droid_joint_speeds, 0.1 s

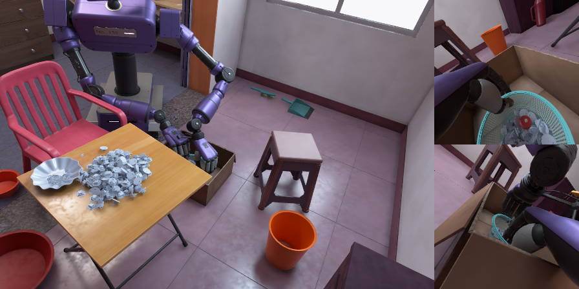R joints 57 -19 -88 57 -22 -44 68, 621 453 94, 25 20 -95, 72 62 32, 2, tips 26 65 217, 36 96 219, 7 91 219, -22 94 212, -48 93 191. L joints 42 55 -51 98 0 -58 107, 785 569 90, 21 -9 -97, -73 -68 -10, 2, tips 27 -70 217, 37 -105 219, 7 -92 220, -22 -96 213, -48 -100 191. Torso joints 24. Camera 2206 371 1510, -77 15 -62, 11 99 10

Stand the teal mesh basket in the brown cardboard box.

[0.01, -0.01, 0.00, 0.00, 0.01, -0.01, -0.01, 0.98, 0.000, -0.034, 0.007, -0.001, 0.028, 0.006, 0.000, 0.017, 0.003, 0.001, 0.018, 0.001, 0.000, 0.020, 0.000, -0.01, 0.00, 0.00, 0.03, -0.01, -0.02, 0.01, 0.97, 0.000, 0.028, 0.006, 0.001, -0.026, 0.005, -0.001, -0.017, 0.006, 0.000, -0.020, 0.000, 0.000, -0.020, 0.000, 0.000]
